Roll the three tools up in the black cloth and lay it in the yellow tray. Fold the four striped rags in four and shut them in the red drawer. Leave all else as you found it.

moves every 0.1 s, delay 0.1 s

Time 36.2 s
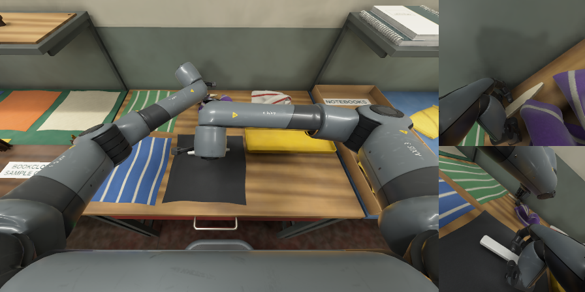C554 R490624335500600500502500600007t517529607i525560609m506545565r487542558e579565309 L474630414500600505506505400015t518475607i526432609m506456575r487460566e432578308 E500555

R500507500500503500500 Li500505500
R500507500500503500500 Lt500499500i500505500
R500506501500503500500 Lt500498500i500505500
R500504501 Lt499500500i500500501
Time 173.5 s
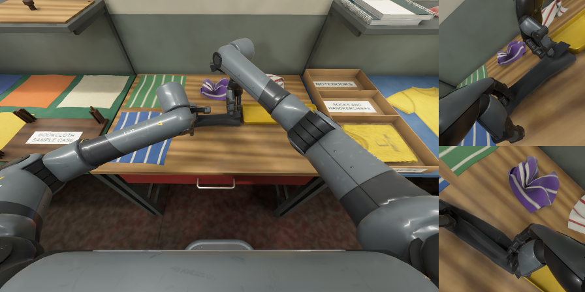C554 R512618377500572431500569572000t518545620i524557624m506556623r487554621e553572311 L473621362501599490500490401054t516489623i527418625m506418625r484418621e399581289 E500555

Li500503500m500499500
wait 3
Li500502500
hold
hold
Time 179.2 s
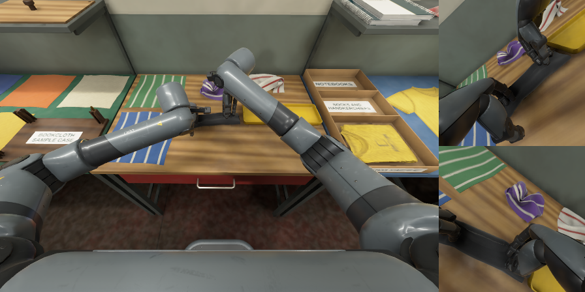C554 R507620378493590458500542591004t517537624i524557625m506557625r486558621e564585304 L473621361500599490500490401054t516489623i527418625m506418625r484418621e399581289 E500555

hold
Lm500499500
hold
Ri500500499 Li500500499
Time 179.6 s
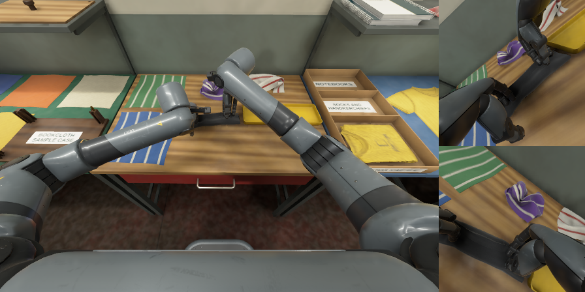C554 R507620378493590458500542591004t517537624i524557625m506557625r486558621e564585304 L473621361500599490500490401055t516489623i527418625m506417625r484418621e399581289 E500555

R500500502
R500500503
R500500505 Lm500501500
R500500507i500500501
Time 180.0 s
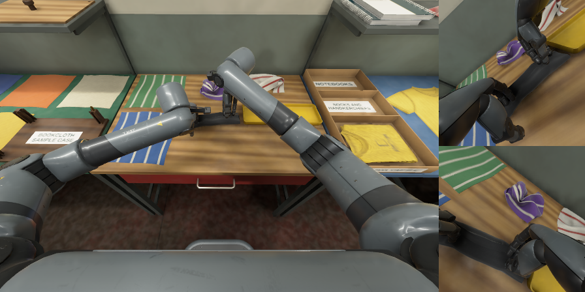C554 R507620378493590458500542591004t517537624i524557624m506557625r486558621e563585304 L473622361500599489500489401055t516489623i527418624m506416625r484418621e399581289 E500555

R500500508 Li500500501
R500501509
R499501508
R499501508
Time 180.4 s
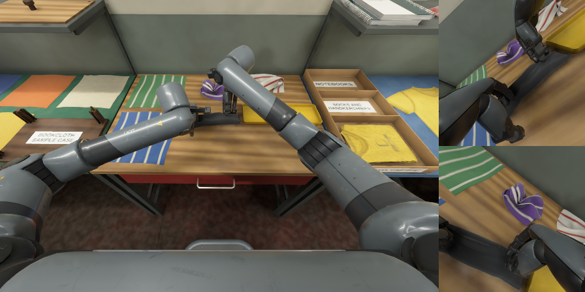C554 R507620382493590458500542591004t517537624i524557625m506557625r486558621e562583306 L473621361500599489500489401055t516489623i527417625m506417625r484418621e399581289 E500555

R500501508
R500501508
R500502508
R500503508
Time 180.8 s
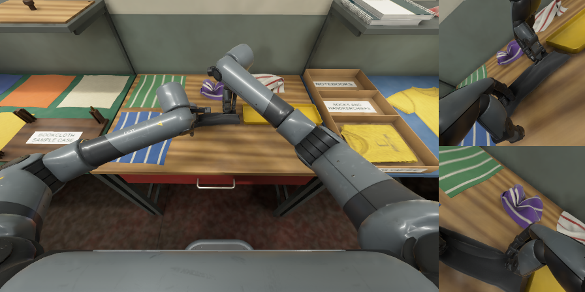C554 R507620385493590458500542591004t517537624i524557625m506557625r486558621e559580307 L473621361500599489500489401055t516489623i527417625m506417625r484418621e399581289 E500555

R500504508 Li500501500
R500504508
R500505507
R500505506
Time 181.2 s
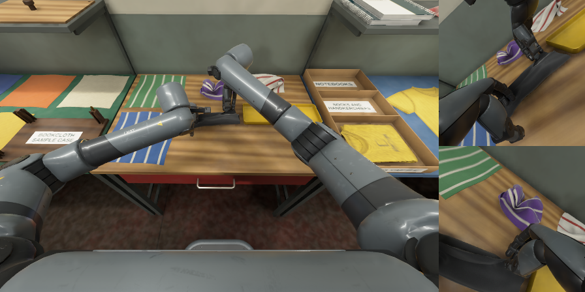C554 R507622389493590458500542591004t517537624i524557625m506557625r486558621e556578309 L473621361500599489500489401055t516489623i527418625m506417625r484418621e399581289 E500555

R500504504
R500503503
hold
hold
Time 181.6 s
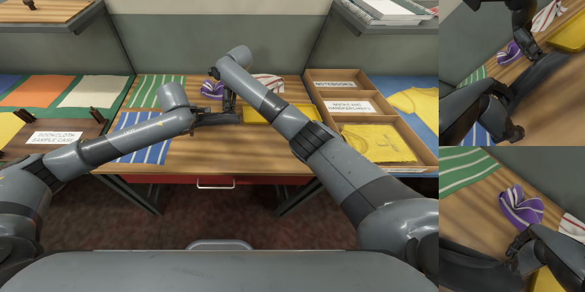C554 R507623390493590458500542591004t517537624i524557625m506557625r486558621e555577309 L473621361500599489500489401055t516489623i527418625m506417625r484418621e399581289 E500555

hold
Li500500501
hold
hold
R500497500
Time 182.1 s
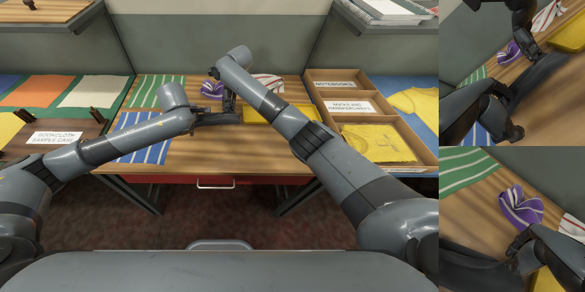C554 R507623390493590458500542591004t517537624i524557625m506557625r486558621e555577309 L473621361501599489500489401055t516489623i527418625m506417625r484418621e399581289 E500555

R499494500499500500500
R499490500
R498488499498500500500
R497487495497500500500 Li500500499
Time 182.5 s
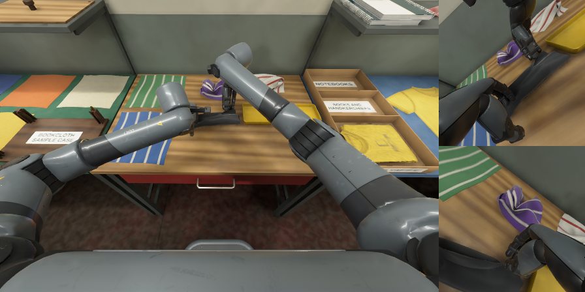C554 R507621390493590457500543590004t517537624i524557625m506557625r486558621e555576309 L473621361501599489500489401055t516489623i527418625m506417625r484418621e399581289 E500555

R494488490496500500500
R492492484496500500500e505501499
R491495480497500500500
R491498478497500500500
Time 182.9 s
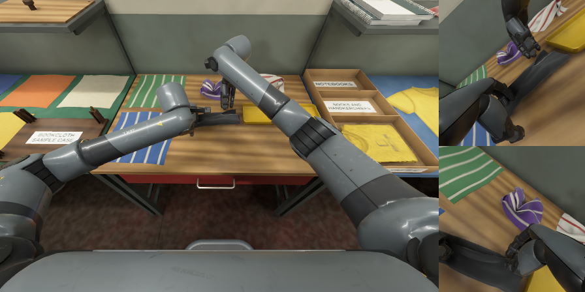C554 R505616385493588453500547588004t517537624i524557625m506557625r486558621e555576310 L473622361500599489500489401055t516489623i527417624m506417625r484418621e399581289 E500555

R491500479
R490502482498499500500
R490505485 Li500501501
R491509489
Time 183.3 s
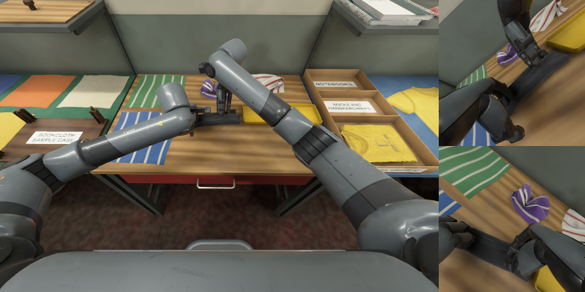C554 R500615376493587451500549587004t517537624i524557625m506557625r486558621e558580307 L473622361500599489500489401055t516489623i527417624m506417625r484418621e399581289 E500555

R493510492
R492507496
R490504500
R489502504
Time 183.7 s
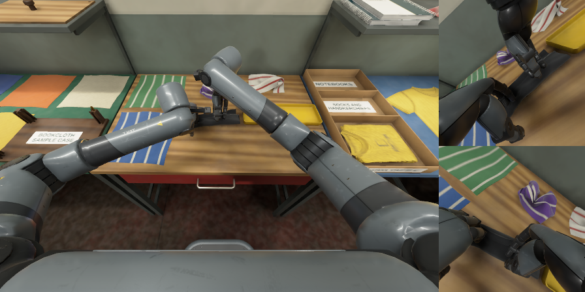C554 R497619372493586450500550587004t517537624i524557625m506557625r486558621e557583306 L473621361500599489500489401055t516489623i527418625m506417625r484418621e399581289 E500555

R491501506
R492500507
R492501507e495490505
R494501508e497488506
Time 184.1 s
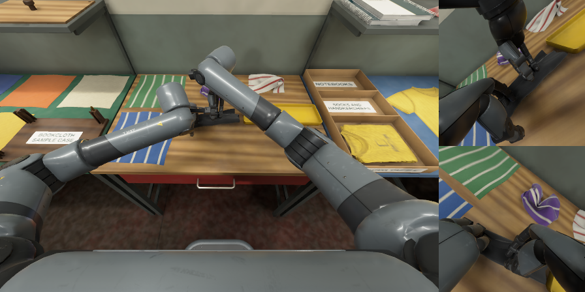C554 R493619375493586450500550586004t517537624i524557625m506557625r486558621e552581307 L473621361500599489500489401055t516489623i527418625m506417625r484418621e399581289 E500555

R496500509e496489505 Li500501500
R497500510e494491504
R497501510m500501500
R498501510
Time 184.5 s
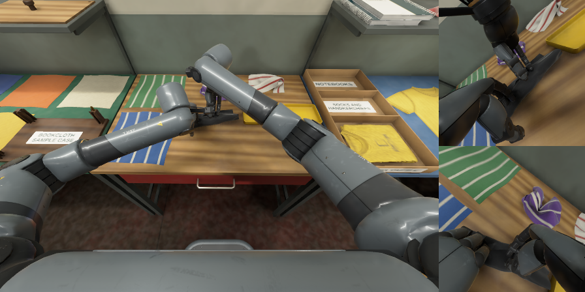C554 R490619378493586450500550586004t517537624i524557625m506557625r486558621e550576310 L473621361500599489500489401055t516489623i527418625m506417625r484418621e399581289 E500555

R498500510
R499500510
R500500510
R499502510
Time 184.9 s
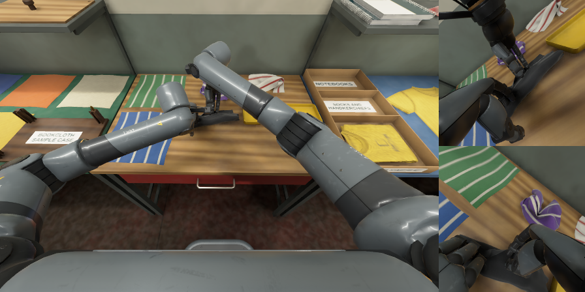C554 R490619382493586450500550586004t517537624i524557625m506557625r486558621e546572311 L473621361500599489500489401055t516489623i527418625m506417625r484418621e399581289 E500555

R499504510
R500505509
R500505507
R500504506
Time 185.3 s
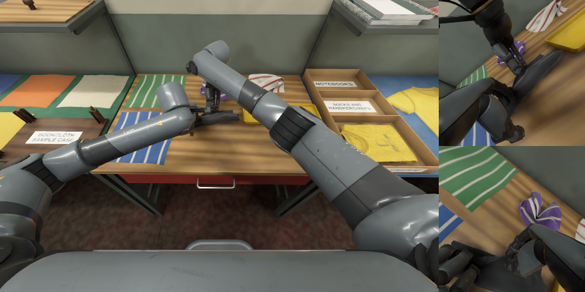C554 R490620386493586450500550586004t517537624i524557625m506558625r486558621e541568312 L473621361500599489500489401055t516489623i527418625m506417625r484418621e399581289 E500555

R500503504
hold
R500501501
hold
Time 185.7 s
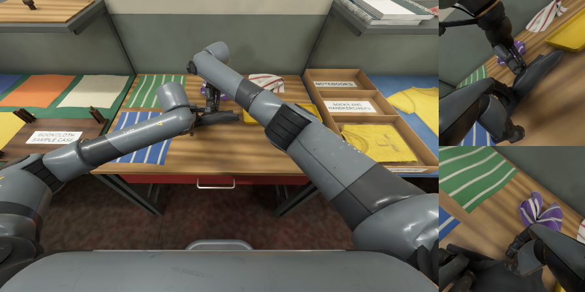C554 R490622388493586450500550587004t517537624i524557625m506558625r486558621e538566312 L473621361500599489500489401055t516489623i527418625m506417625r484418621e399581289 E500555

hold
R500497501501500500500t500499500i500501500 L499502499
R501494501t500497500i500503500m500502500r500502500 L499499499t500499500r500502500
R502490501502499500500t500497500m500503500r500503500 L499495500t501495500i500503500m500502500r501506500
R502487500504497500500m500502500 L500491501t500498500i500502500r500502500
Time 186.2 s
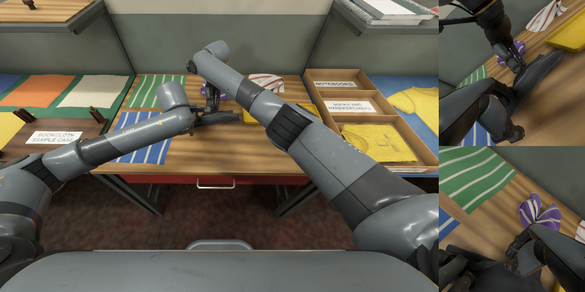C554 R490620388493587451500549587006t517536624i524558625m506558625r486558621e539567312 L472621361500599489500489401055t516489623i527418625m506417625r484418621e399581289 E500555

R503488499505497500500t500495500i500505500m500505500r500505500 L499489501499500500500t500497500i500502500r500504500
R504491498506497500500t500498500i500502500m500502500r500502500 L498490502498500500500t500491499i500505499m500503499r500504500
R504494496506497500500t500493500i501507500m500507500r499506500 L497492503497500499500t500497500i500504500m500504500r500502500
R503496495506497500500t500498500i500502500m500502500r500502500 L496494503496500498500t500496500i500503500m500503500r500503500
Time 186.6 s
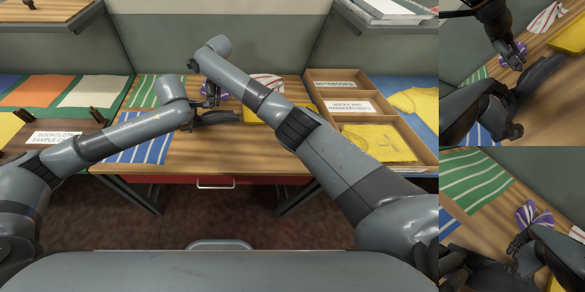C554 R491616388495590457496542590015t517531624i525562625m506562624r486563621e546570312 L472617362500599487500487401046t517483623i526421625m506420624r485423621e399579290 E500555

R503497494506497500500t500493500i501506500m500506500r499506500 L495496503494500498500t500500501r500501500
R503497493505498500500t500498500i500502500m500502500r500502500 L495497503493500497500t500497500i500504500m500505500r500503500
R503498493505498501500t500493500i501506500m500507500r499507500 L496496503493499497500t500498500
R502498493506498501500t500498500i500502500m500502500r500502500 L496497503493499498500t500496500i500505500m500505500r500504500
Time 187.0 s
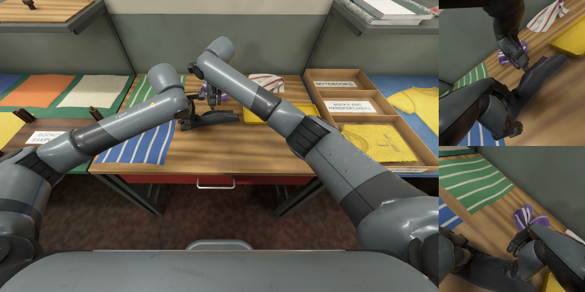C554 R493614386497594466492534594026t517526624i525568625m506568625r486568621e553575310 L470615363504598478500478402039t517480624i526425625m506424625r485426621e399578291 E500555

R502499494506498500500t500494500i501506500m500506500r499506500 L497498503494499498500t500499500i500501500m500501500
R502499494505498500500t500498500i500501500m500501500r500501500 L497499502494500498500t500494499i500503500m500501500r500505500
R502499494505498500500t500493500i501506500m500506500r499506500 L497499502494500498500t500499500m500502500r500502500
R502500495505498500500t500498500i500502500m500501500r500501500 L498499502495499498500t500496500i500505500m500505500r500505500
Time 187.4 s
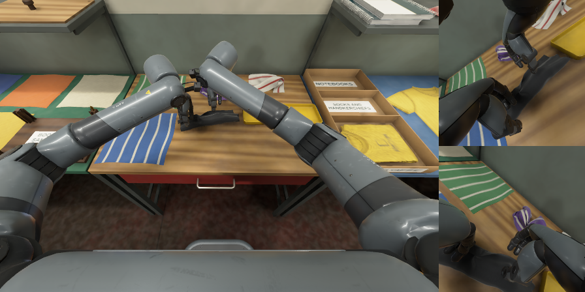C554 R493614384497597474489525596036t517521624i526573625m506573625r485573621e559579308 L469614363507595469500469405032t517476623i526429625m506428625r485430621e400577293 E500555

R501501495505498500500t500494500i501506500m500506500r499506500 L498500502496499498500i500505500m500505500
R501501496506499500500t500498500i500501500m500501500r500501500e511504496 L498500501496499499500t500496500i500505500m500505500r500505500
R501501496506499501500t500493500i501506500m500506500r499506500 L498500501496498499500t500497500i500504500m500505500
R502501496505498501500t500498500i500502500m500501500r500502500 L498500502496497499500t500497500i500505500m500505500r500504500
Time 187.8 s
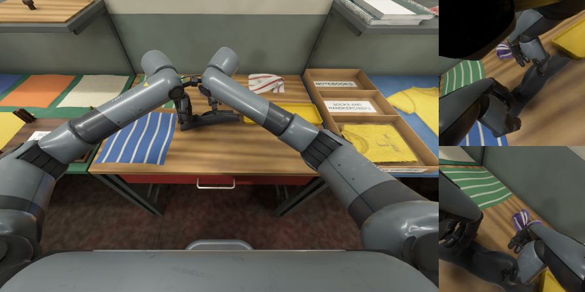C554 R494614382498598483487517598045t517516624i526577625m506578625r485578621e564582306 L468614364510592462500462407022t517472623i525435625m506434625r486435621e401576294 E500555

R500502495507497501500t500494500i501506500m500506500r499506500 L497500503494496499500t500496500m500505500
R499502494509496501500t500499500i500502500m500502500r500502500 L496500504492495498500t500496500i500504500m500505500r500504500
R499502494511495502500t500494500i501506500m500507500r499506500 L496500504490495498500t500496500
R499501495512494502500t500498500i500502500m500502500r500502500 L495501504489494498500t500496500i500503500m500503500r500503500
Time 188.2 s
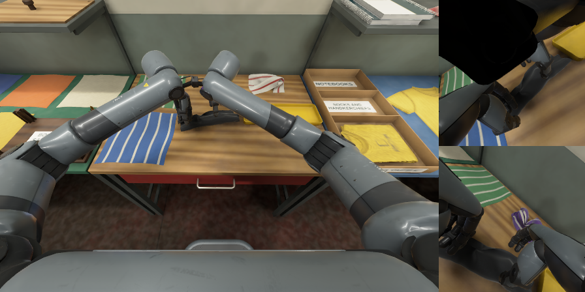C554 R495615381499599484488516598055t516511624i527583625m506582625r484583621e565583305 L468614364511592463501463407012t517468623i525440625m506440625r486440621e401576294 E500555

R499499497511495503500t500493500i501506500m500507500r499507500 L497503503490495499500t500498499
R501502499507498502500t500489500i501510500m500510500r499510500 L501501501494497499500t501492498i500506499m500503499
Rt500485500i501515500m500515500r499515500 Lt500499500i500501500m500501500
Rt501488500i501509500m500512500 Lt500495499i500503499m500502499
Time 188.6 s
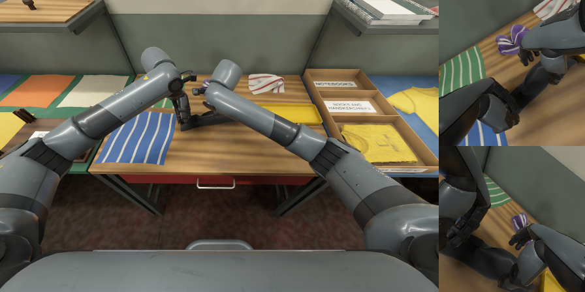C554 R495616380497600495483505598070t516504624i528590625m506590625r483591622e569586302 L467614365515588456506454411003t517463623i524444625m506443624r486443621e403576295 E500555

Rt501494499i501505499 L499499500t499502501i500498500m500499500
hold
Rt500499500
Ri500501500
